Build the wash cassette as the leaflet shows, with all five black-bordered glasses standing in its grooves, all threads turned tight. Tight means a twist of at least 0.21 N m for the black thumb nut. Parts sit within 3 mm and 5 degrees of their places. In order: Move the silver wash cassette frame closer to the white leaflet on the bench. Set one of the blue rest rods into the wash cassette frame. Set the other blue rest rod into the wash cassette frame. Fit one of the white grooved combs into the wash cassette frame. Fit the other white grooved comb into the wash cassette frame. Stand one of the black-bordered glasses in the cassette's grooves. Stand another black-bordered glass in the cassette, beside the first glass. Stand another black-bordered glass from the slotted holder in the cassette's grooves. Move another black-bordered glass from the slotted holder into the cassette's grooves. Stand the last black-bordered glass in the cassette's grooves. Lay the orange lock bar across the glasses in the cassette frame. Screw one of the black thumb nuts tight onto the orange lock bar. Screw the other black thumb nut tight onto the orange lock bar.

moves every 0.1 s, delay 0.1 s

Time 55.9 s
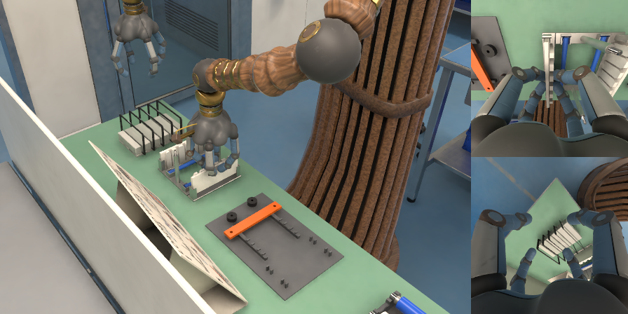C537 R422681608500600500564500423099t500441679i559500679m500559679r441500679e492621684 L482711516501600500401501510019t500520677i519499676m501481676r482501676e538589444

L501506500
hold
hold
Lt501492496i489504495m496511495r510496495
Lt500499500i499500500m500501500r501500500
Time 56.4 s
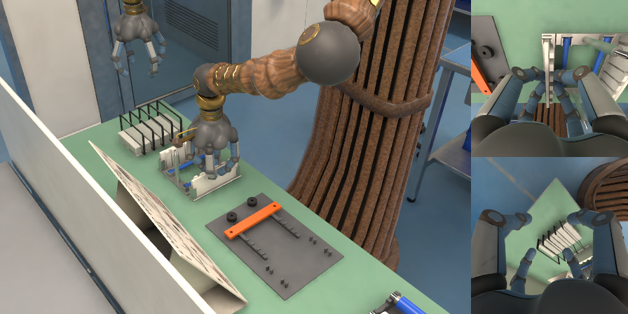C537 R422681608500600500564500423099t500441679i559500679m500559679r441500679e492621684 L482713516501600500401501510019t500520677i519499676m501481677r482501676e538590445

Lt500501500i501500500m500499500r499500500
L502500499t500502500i501501500m499499500r498500500
Lt500502499i502501499m499498499r498499499
Lt500503500i502501500m499497500r497499500
Lt500504500i504501500m499496500r496499500
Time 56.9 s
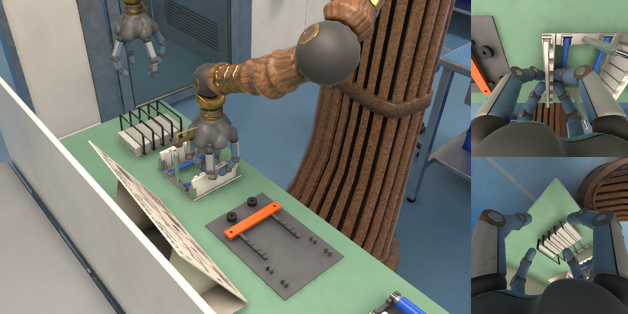C537 R422681608500600500564500423099t500441679i559500679m500559679r441500679e492621684 L482713516501600500401501510023t500522678i521497677m503479677r480502677e538590445

Li504501500r496499500
Rt500498501i504500501m500502501r496500501 Lt500501500i502501500r498499500
Rt500487503i518500502m500513503r476500503 L501499500t500501500i501501501m499498501r498499501
Rt500474503i548500500m500531503r454500500 Lt500502500i502501501m499497501r497499501
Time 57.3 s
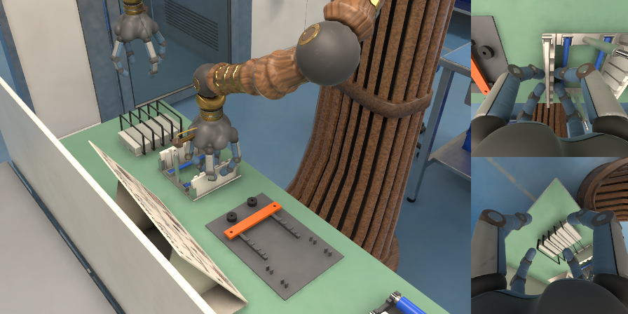C537 R422681608500600500564500423100t500440679i560500679m500560679r440500679e492621684 L482713516501600500401501510031t500526678i525499677m502476677r476501676e538590445

Rt500458500i565500490m500541500r436500489 Lt500502501i503501502r497499502
Rt500467498i558500482m500536497r445500482 Lt500502501m499497501
Rt500480497i534500484m500522496 Lr498500501
Rt500489498i517500489r484500489 Li501500500
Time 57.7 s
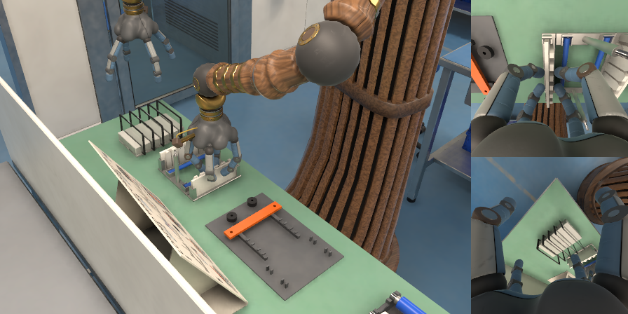C537 R422681608500600500564500423181t500399681i624500673m500600681r376500673e492621684 L482713516501600500401501510035t500528679i527500679m501473678r473500678e538590445

Rt500493498i511500492r488500491
Rt500496499i509500493r491500493
Rt500501500r494500495
R504501498500500501500t500508500m500495500 L501496499
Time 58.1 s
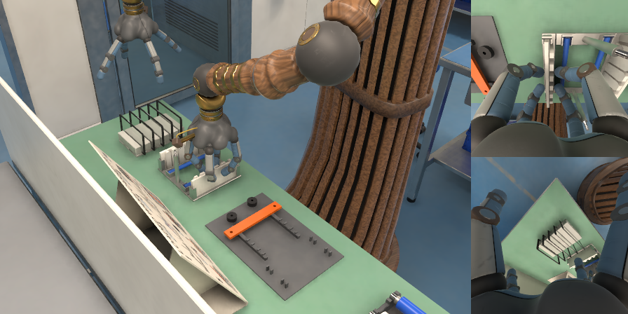C537 R422681608500600500564500423195t500389679i643500660m500609679r357500660e492621684 L482713516501600500401501510037t500528679i528500679m500472678r472500679e538590445

R508504494498500503500t500513500m500489500 L502489498500499500500
R514510488496500505500t500512500m500488500e514504504 L506480494500496500500
R521516482494500508500t500509500m500489500e514497514 L514472488500492500500
R527521477492500511500t500506500m500496500e511489524 L520466481500488500500
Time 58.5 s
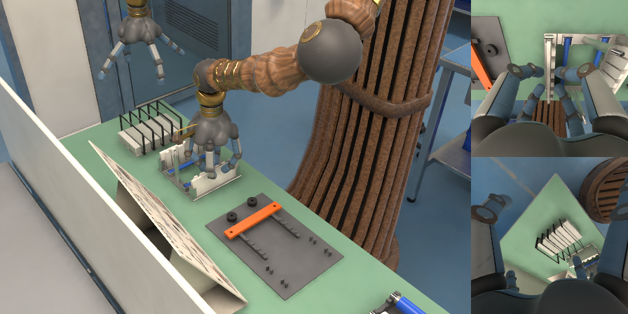C537 R424683605496600497564500423178t500401679i646500657m500599679r355500658e496623685 L483708515501600500400501508037t500528679i528500679m500472678r472500679e540588443

R532524474491500512500t500500501e506483527 L524462476500485500500
R533525473490500511500t500502501i498500502m500488501r503500503e501482524 L526463472500483500500
R530524474490500511500t500499500i500499500m500498500r499500500e498484518 L529469468500482500500
R526520478492500509500t500502499i500499500m500497500e495489511 L533479465500482499500
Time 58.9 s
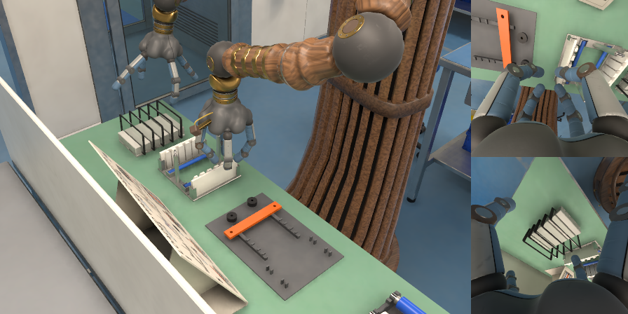C537 R436694594480597485563501423168t500405680i646500658m500593679r355500658e500616696 L493693505500600500401500486037t500528679i528500679m500472678r472500679e554581431

R519514484494499506500i501500499m500505499e492491506 L536491462500483499500
R512508490496499504500e491493504 L538499460500483499500
Re494496502 L538502460500483500500
R502500500499500500500m500501500 L537505462500484500500
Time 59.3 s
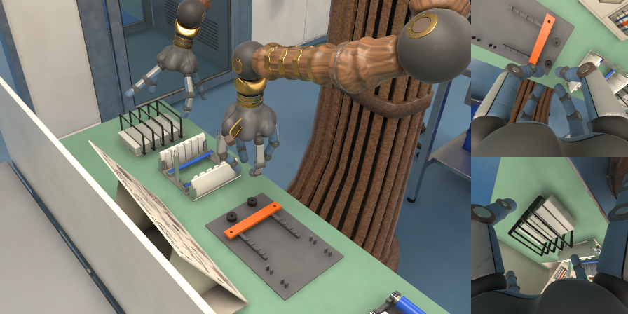C537 R444700586469592476563501423165t500407679i645500658m500592679r354500657e498613700 L508687489500600500408500461037t500528679i528500679m500472678r472500679e577576422

L535507464500484499500
L530507470500486499500e542497499
L521505478499491500500e530499501
L512504487499495500500
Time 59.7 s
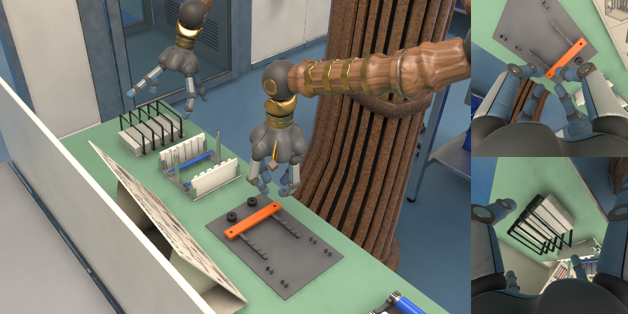C537 R444700586469592475563500423166t500407679i645500659m500593679r354500657e497612700 L522690473500600501420500440037t500528679i528500679m500472678r472500679e599574420

L505501495
L501500500500499499500
L500499501
hold
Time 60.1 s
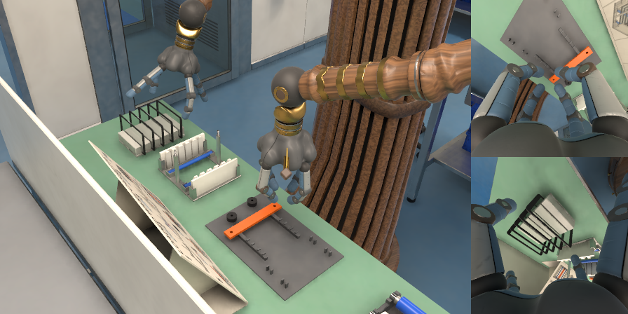C537 R444700586469592475563500423166t500407679i645500659m500593679r354500657e497612700 L526691470500600501423500436037t500528679i528500679m500472678r472500679e604573420

hold
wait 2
R500500501
hold
hold
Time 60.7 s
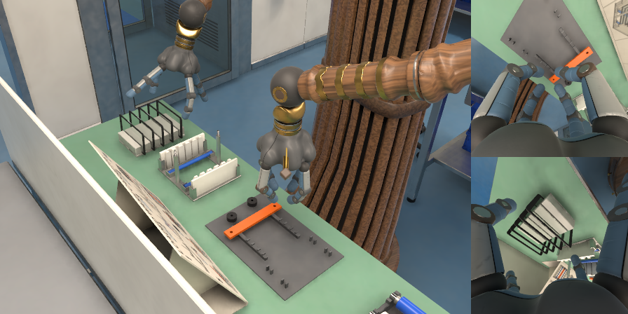C537 R444700586469592475563500423166t500407679i645500659m500593679r354500657e497612700 L526691470500600500423500436037t500528679i528500679m500472678r472500679e604573420

hold
R501506500e489496499
R501512500e482492498
R500515500e487496497
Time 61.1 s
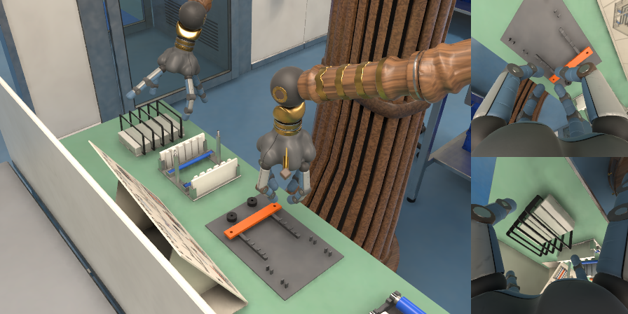C537 R444703586469592475563500423166t500407679i645500659m500593679r354500657e496611700 L526691470500600500423500436037t500528679i528500679m500472678r472500679e604573420

R500513500t500503500m500497500
R501509500t500509500m500492500
R501504500t500512500m500488500
Rm500489500
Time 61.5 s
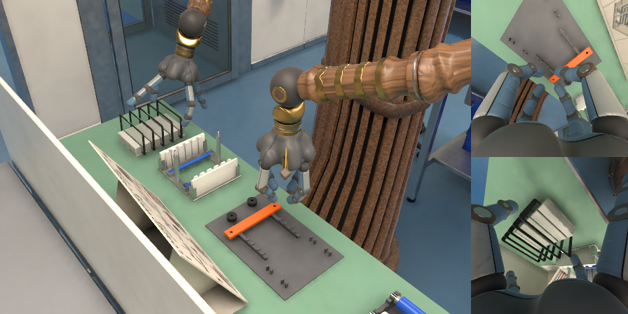C537 R444708586469592475563500423155t500413679i645500659m500588679r354500657e493611699 L525691470500600500423500436037t500528679i528500679m500472678r472500679e604573420

Rt500505500m500495500
Rt500495500i501500499r501500501
Rt500497501i498500502m500493501r505500504
Rt500498500i495500504r507500506
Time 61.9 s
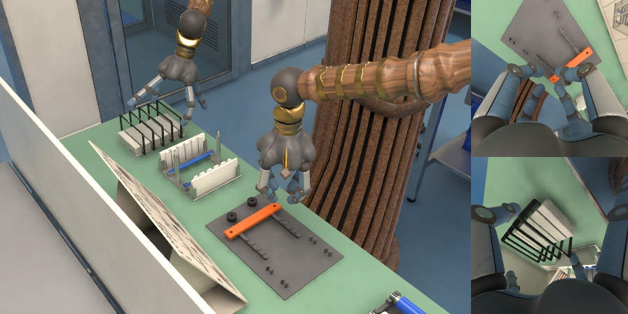C537 R444708586469592475563500423149t500415679i644500659m500583679r354500658e493611698 L525691470500600500423500436037t500528679i528500679m500472678r472500679e604573420

Rt500505500i494500505m500491500r508500506
Rt500506500i495500504r508500506
Rt500506500i498500502r508500506
R501498501m500493500r508500505
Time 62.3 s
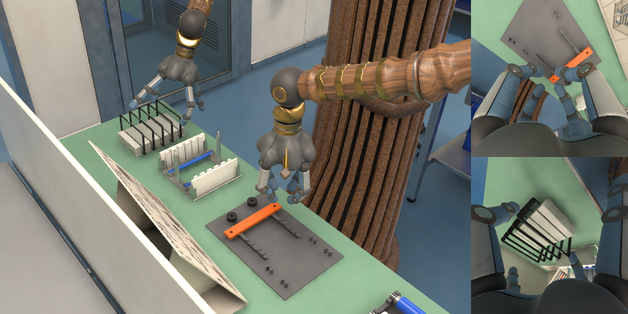C537 R444708586469592475563500423146t500414679i636500666m500580679r364500665e493611698 L525691470500600500423500436037t500528679i528500679m500472678r472500679e604573420

R501491501r507500505
R502484501r506500503
R504478499i499500500r504500502
R506475495e498497502
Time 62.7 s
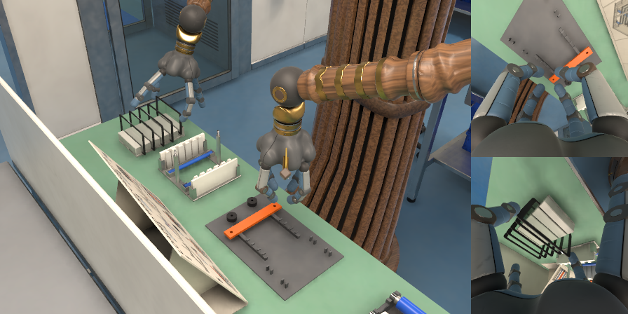C537 R444703586469592475563500423146t500414679i636500666m500580679r373500671e492610699 L525691470500600500423500436037t500528679i528500679m500472678r472500679e604573420

R513473484i497500502e497505493
R522473472501500499500i494500504e495513482
R528476464e494520473
R530479460501500499500e495524467 L501500500
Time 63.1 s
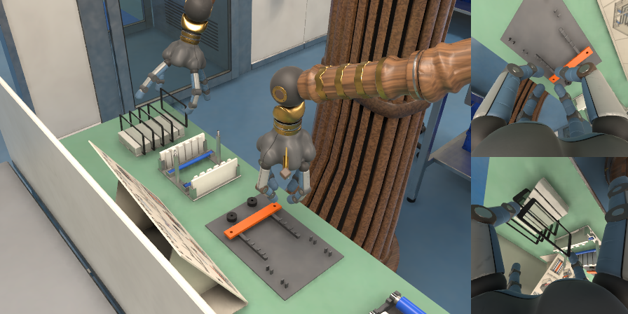C537 R451692577470592476563500423146t500414679i631500669m500580679r374500671e491611697 L525691470500600500423500436037t500528679i528500679m500472678r472500679e604573420

R532487458501500499500e498527461
R533495457501500499500e501528457
R534501457501500499500i498500501e505529454
R534503458501500499500e509528453
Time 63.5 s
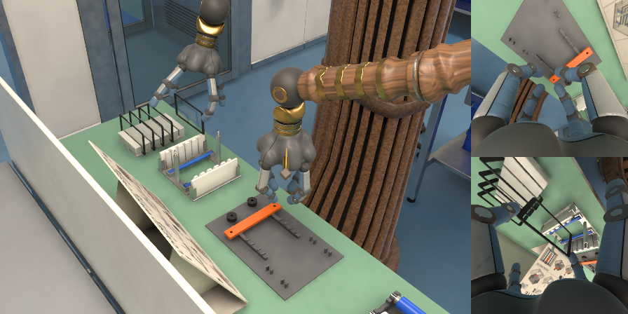C537 R463687561472593477563500423146t500414679i629500671m500580679r374500671e490622681 L525691469500600500423500436037t500528679i528500679m500472678r472500679e604573420

R532505460501500499500e512525455
R528507464e514521459
R522507473500500499500e513515469
R515504483e510509480
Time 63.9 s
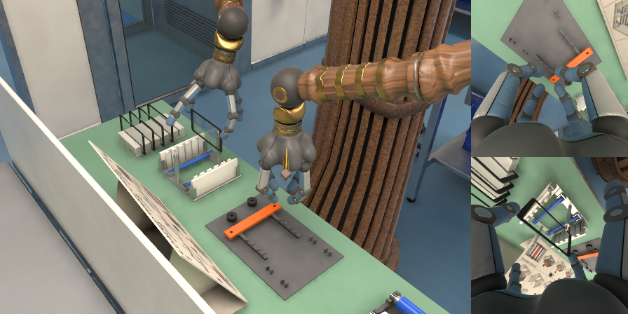C537 R478690541473594479563501422146t500414679i627500672m500580679r374500671e495633661 L526691469500600500423500436037t500528679i528500679m500472678r472500679e604573420

R507501493
hold
hold
hold
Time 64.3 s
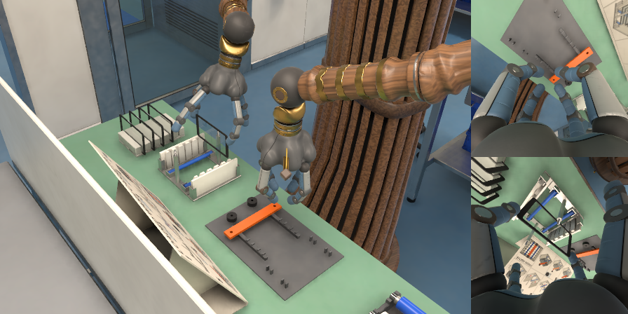C537 R481691538474594479563500422146t500414679i627500672m500580679r374500671e498636656 L526691470500600500423500436037t500528679i528500679m500472678r472500679e604573420

hold
hold
R500500501
hold
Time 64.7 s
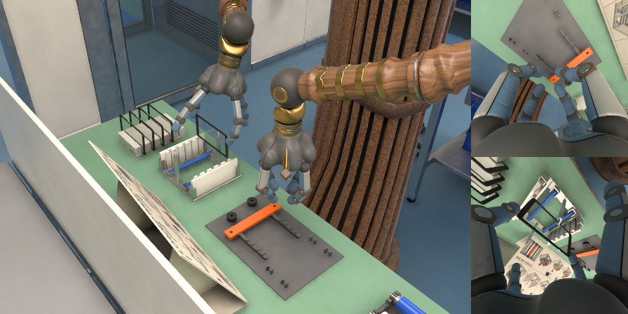C537 R481691538474594479563500423146t500414679i627500672m500580679r374500671e498636656 L526691469500600501423500436037t500528679i528500679m500472678r472500679e604573420

hold
R500499502
hold
hold
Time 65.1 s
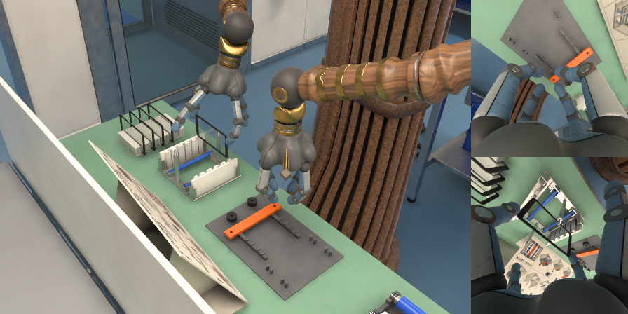C537 R481691538474594479563500423146t500414679i627500672m500580679r374500671e498636657 L526691469500600501423500436037t500528679i528500679m500472678r472500679e604573420

R499502502
R499506502
R499509502
R500511502
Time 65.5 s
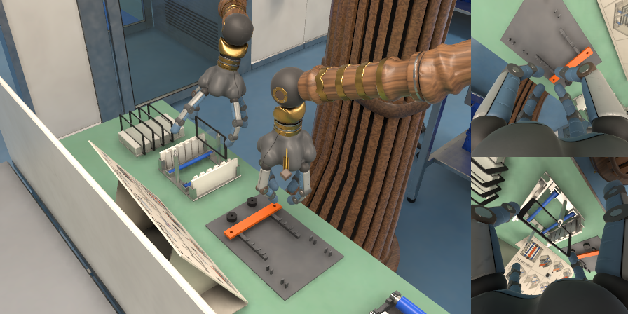C537 R480693538474594479563500422146t500414679i627500672m500580679r374500671e497635657 L526691469500600501423500436037t500528679i528500679m500472678r472500679e604573420

R501514502
R501516502
R501515501e503502499
R500514501
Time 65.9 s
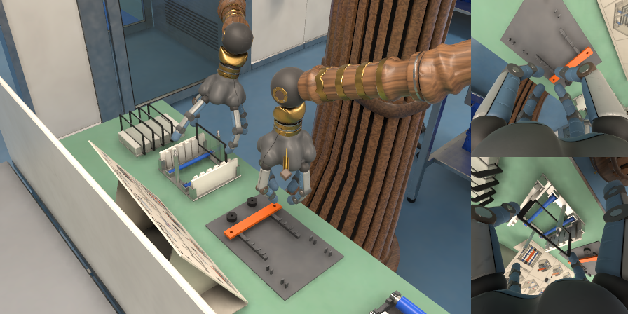C537 R480700538474594479563500422146t500415679i627500672m500580679r374500671e497635657 L526691469500600501423500436037t500528679i528500679m500472678r472500679e604573420

R500511501
R500507502
R501503502
hold
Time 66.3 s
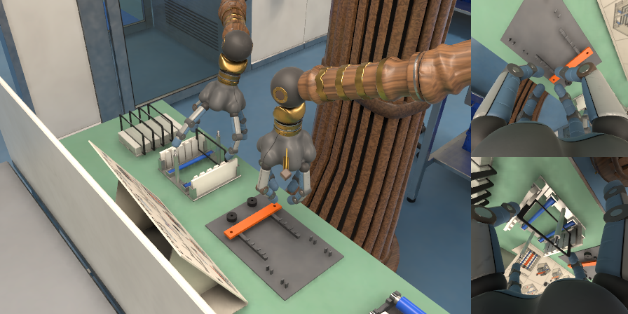C537 R480704538474594479563500422146t500415679i627500672m500580679r374500671e497635657 L526691469500600501423500436037t500528679i528500679m500472678r472500679e604573420

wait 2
R500499501t500503500m500496500
R500498501t500501500m500500501
Rt500499500m500501500
Rt500498500m500501500
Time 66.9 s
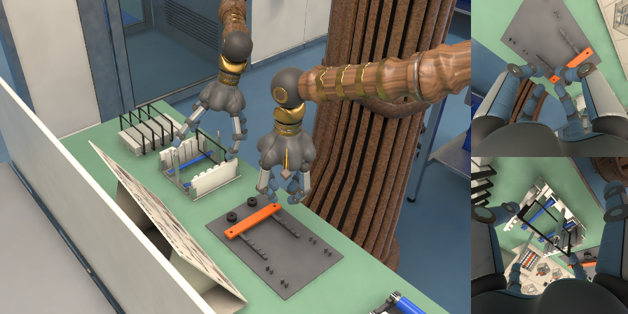C537 R480704538474594479563500422147t500414679i627500672m500581679r374500671e497635657 L526691469500600501423500436037t500528679i528500679m500472678r472500679e604573420

Rt500497500m500502500
Rt500497500m500503500
Rt500493500i508500495m500510500r492500495
Rt500496500i513500491r488500492
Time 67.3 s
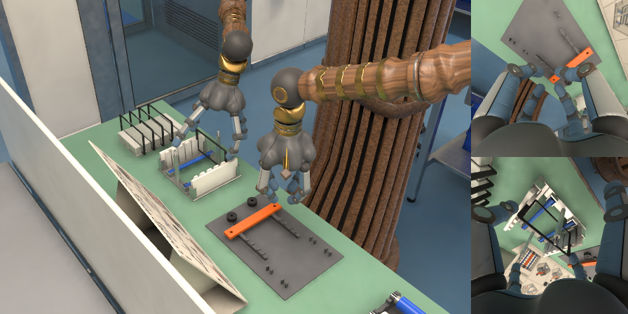C537 R480704538474594479563500423153t500411679i627500672m500584679r374500671e497635657 L526691469500600501423500436037t500528679i528500679m500472678r472500679e604573420

Ri515500489r485500490
Ri511500491r488500491
R500499501i507500494r492500494
R500493501i504500496
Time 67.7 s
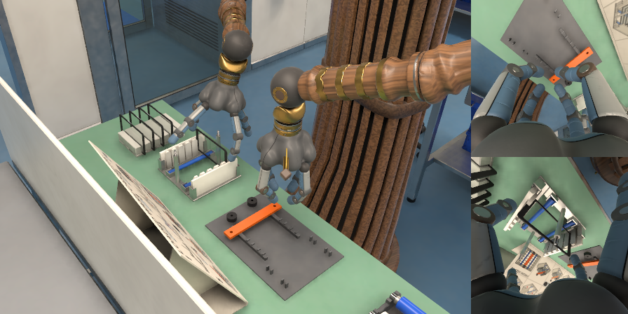C537 R480704538474594479563500423164t500408679i642500660m500591679r358500660e497635657 L526691469500600501423500436037t500528679i528500679m500472678r472500679e604573420

R500485503m500501500r498500498
R494478508i502500499e499498504
R487475514
R478479523r499500499
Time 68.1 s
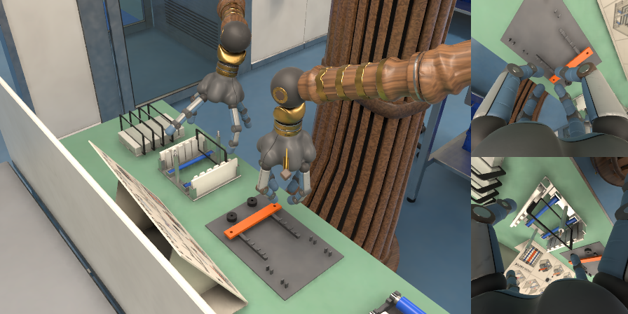C537 R478697540474594479563500423165t500407679i647500657m500592679r355500658e497635659 L526691469500600501423500436037t500528679i528500679m500472678r472500679e604573420

R471485531e488485527
R466492536e490483531
R464497537e490482532
R464500537e491481531
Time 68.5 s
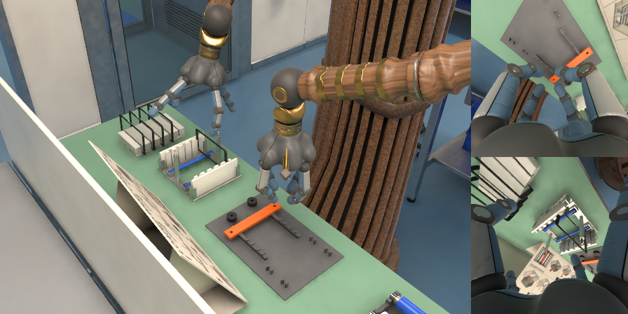C537 R465691553474594479563500423165t500407679i646500657m500592679r354500657e492628670 L526691470500600501423500436037t500528679i528500679m500472678r472500679e604573420

R465501537e493480529
R466506536e494480527
R467511535e496482523
R469515533e498486519
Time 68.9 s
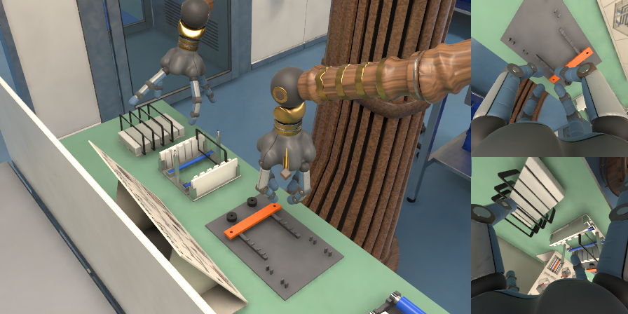C537 R449693569474594479563500423165t500407679i646500658m500592679r354500657e489620684 L526691470500600500423500436037t500528679i528500679m500472678r472500679e604573420

R473517529e498489514
R480514521500500500500e498492509
R487509514e499495504
R495504507
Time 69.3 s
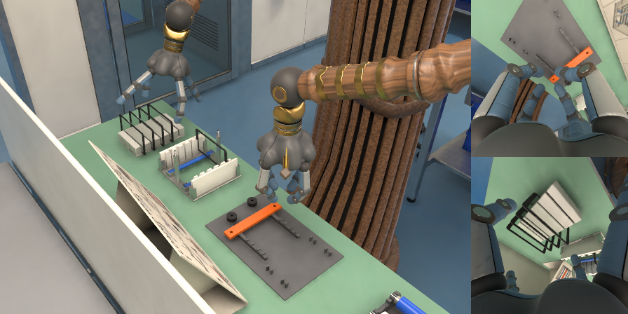C537 R438700579474594479563500423165t500407679i646500658m500592679r354500657e488614692 L525691470500600500423500436037t500528679i528500679m500472678r472500679e604573420

hold
R501499501
hold
R501500501
R501506500
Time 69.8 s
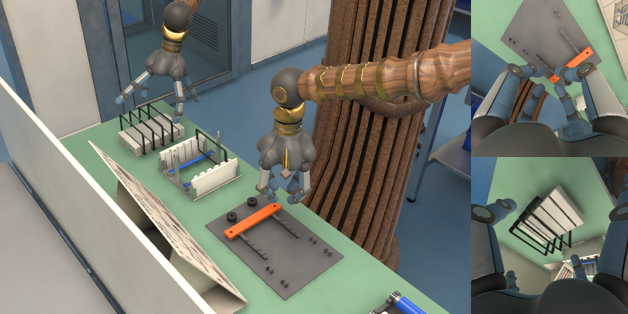C537 R438701581474594479563500423165t500407679i646500658m500592679r354500657e488613692 L526691470500600500423500436037t500528679i528500679m500472678r472500679e604573420

R501511499501500500500
R500513499
R500513500t500503500m500499500
R501509500t500509500m500493500
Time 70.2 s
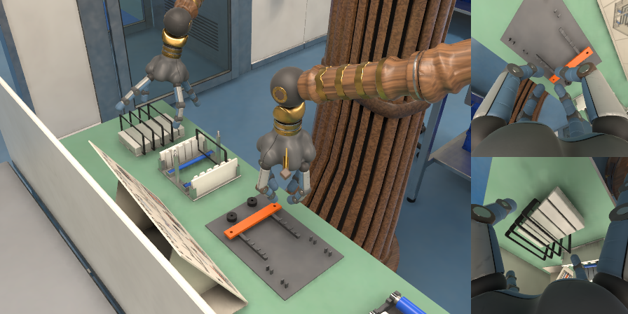C537 R437705580474595480563501423165t500407679i646500658m500592679r354500657e488615691 L526691470500600500423500436037t500528679i528500679m500472678r472500679e604573420

R501504501t500512500m500490500
Rm500489500
Rt500506500m500496500
Rt500494500m500499500
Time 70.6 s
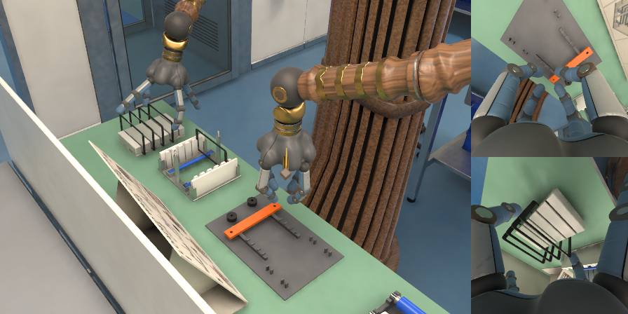C537 R437708580474594480563501423147t500418679i646500658m500584679r354500657e488615690 L526691470500600500423500436037t500528679i528500679m500472678r472500679e604573420

Rt500497500i497500503m500495500r505500505
Ri493500506r508500506
Rt500504500i492500507m500492500
Rt500506500i493500505m500492500r506500505
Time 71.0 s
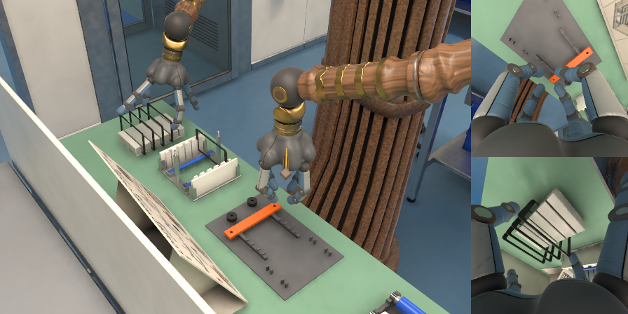C537 R437707580474594480563501423148t500414679i642500661m500582679r360500663e488615690 L526691470500600500423500436037t500528679i528500679m500472678r472500679e604573420

Ri495500504r501500501
R500498501i496500503r499500499
R501492501i495500504
R502486501i497500502
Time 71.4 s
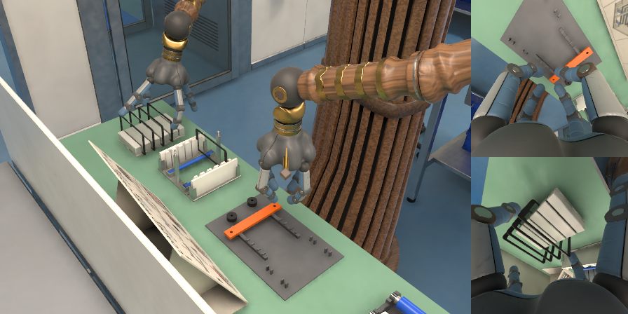C537 R437707580474594480563501423146t500415679i635500666m500581679r365500667e488615690 L526691470500600500423500436037t500528679i528500679m500472678r472500679e604573420

R502480500i499500500r503500502e499498503
R504476498
R510474491500500499500i498500501r504500503
R516473482i495500503r503500502
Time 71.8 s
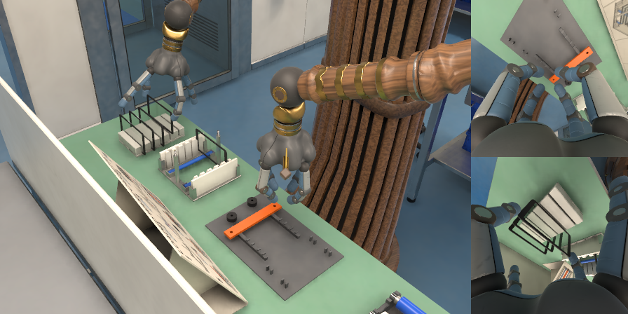C537 R439698579474594480563501423146t500415679i633500668m500581679r367500668e488614692 L526691470500600500423500436037t500528679i528500679m500472678r472500679e604573420

R521471474501500499500
R525471470i495500503e494514474
R528478466501500499500e497518468
R530486464501500499500e497520464
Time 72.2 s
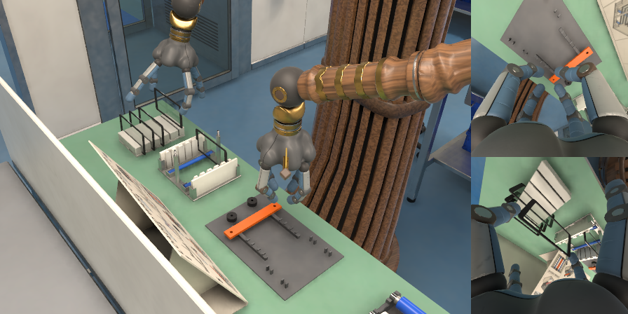C537 R448686568476595481563500422146t500415679i627500671m500581679r370500670e485617685 L525691470500600500423500436037t500528679i528500679m500472678r472500679e604573420

R531493463501500499500e499521460
R532499462501500499500e502521459
R532505463501500499500e506520458
R530509464e509520460
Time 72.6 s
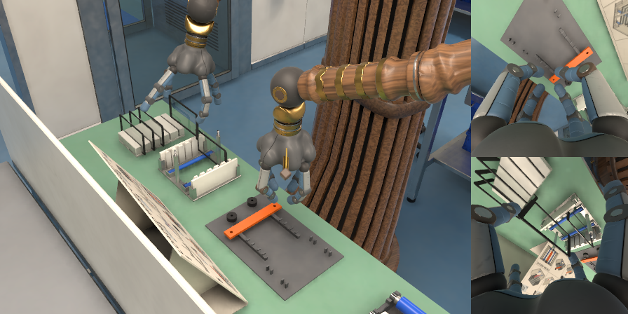C537 R462684551477596483563501422146t500415679i626500672m500581679r370500670e485626669 L526691470500600500423500436037t500528679i528500679m500472678r472500679e604573420

R528512467500500500500e512518463
R526514471500500499500
R519511479
R512507487500500500500
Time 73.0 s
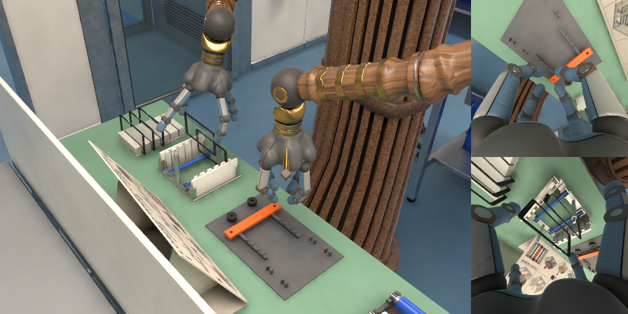C537 R473690537479596484563501422146t500415679i626500672m500581679r370500670e490633653 L526691469500600501423500436037t500528679i528500679m500472678r472500679e604573420

R506503495
hold
hold
hold
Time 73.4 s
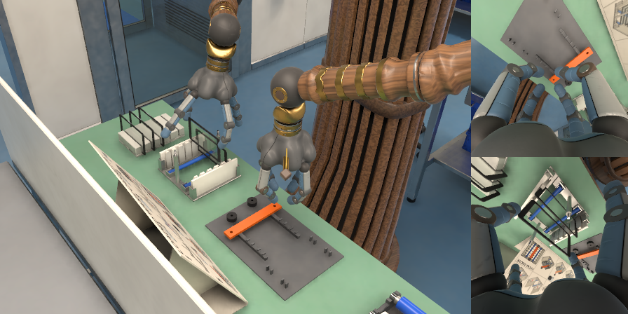C537 R475691534479596484563501422146t500415679i626500672m500581679r370500670e492635649 L526691469500600500423500436037t500528679i528500679m500472678r472500679e604573420

R500501502501500498500
R500503502502500497500
R500507502
R500511502500499499500
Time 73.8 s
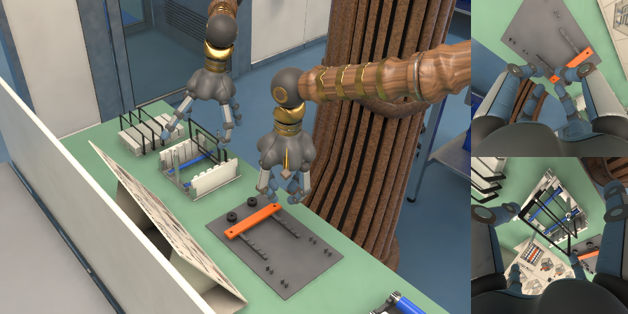C537 R475692534481597486563501422146t500415679i626500672m500581679r370500670e492635648 L526691469500600501423500436037t500528679i528500679m500472678r472500679e604573420

R500514502
R501516501
R501517502e505502499
R500515501
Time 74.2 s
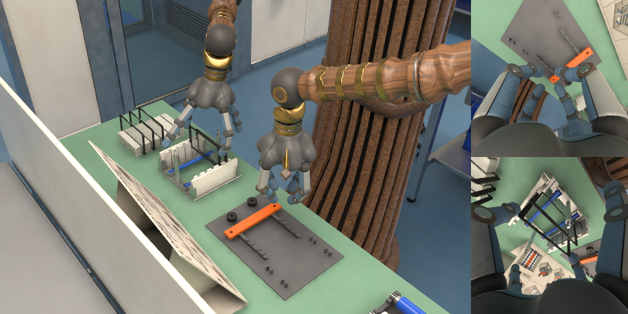C537 R475699534482597486563500423146t500415679i626500672m500581679r370500670e492635649 L526691470500600501423500436037t500528679i528500679m500472678r472500679e604573420

R500512501
R501507501
R501503502
hold
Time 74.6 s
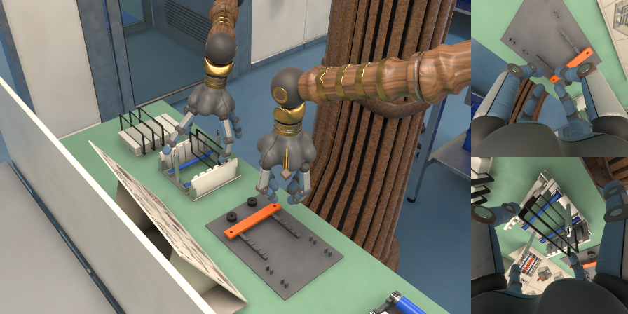C537 R475704534482597486563500423146t500415679i626500672m500581679r370500670e493636649 L526691469500600501423500436037t500528679i528500679m500472678r472500679e604573420

hold
Rt500504500m500494500r501500500
Rt500501500m500498500r501500500
Rt500499500m500501500r499500500
Rt500499500m500501500
Rt500498500m500502500
